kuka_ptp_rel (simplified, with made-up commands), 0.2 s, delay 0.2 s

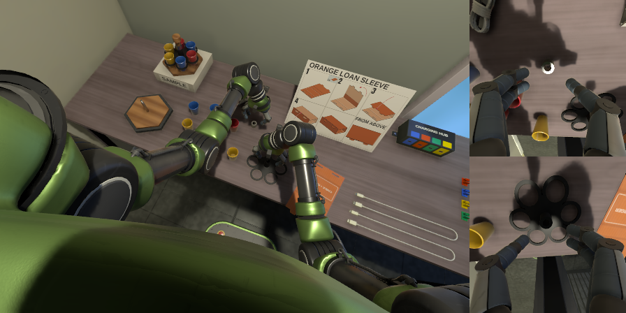R joints -25 4 99 33 -87 117, 447 9 917, 0 -6 -100, 2 -100 6, 57, tips 0 -38 146, 12 37 146, -12 37 146. L joints -5 28 62 36 -93 85, 618 118 892, 1 6 -100, -19 -98 -6, 57, tips 0 37 146, 12 -36 147, -12 -36 147. Torso joints 735. Base. Camera 89 20 1717, 37 13 -92, 34 -94 0

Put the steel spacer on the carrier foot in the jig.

R: PTP_REL {A1 -0.01, A2 0.09, A3 0.85, A4 -0.03, A5 -0.78, A6 0.51}
R: GRIP(47.7)
R: SET_thumb({thumb_x 0.0, thumb_y 4.4, thumb_z 0.8})
R: SET_index({index_x 0.0, index_y -5.7, index_z -0.1})
R: SET_middle({middle_x 0.0, middle_y -5.7, middle_z -0.1})
L: PTP_REL {A1 0.30, A2 -0.14, A3 -1.99, A4 0.71, A5 5.21, A6 3.19}
L: GRIP(46.8)
L: SET_thumb({thumb_x 0.0, thumb_y -5.3, thumb_z -0.6})
L: SET_index({index_x 0.0, index_y 5.1, index_z 0.0})
L: SET_middle({middle_x 0.0, middle_y 5.1, middle_z 0.0})
